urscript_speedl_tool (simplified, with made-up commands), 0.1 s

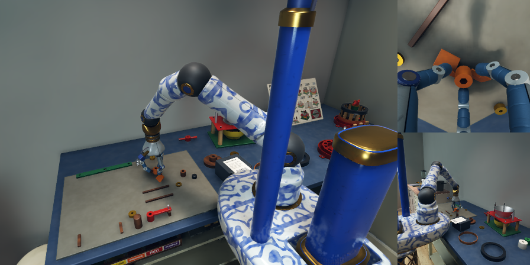R -188 638 867, 0 100 1, -62 -1 78, 40, tips 0 -28 146, 24 14 146, -24 14 146. Base. Camera 686, 0 47 88, 100 0 0

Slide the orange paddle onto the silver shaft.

speedl(in_tool([0.000, 0.000, 0.000, 0.00, 0.00, 0.00]), a=5)
rq_move(187)
set_thumb([0.000, 0.020, 0.000])
set_index([-0.019, -0.009, 0.000])
set_middle([0.024, -0.011, 0.000])
set_base([0.000, 0.000, 0.00])
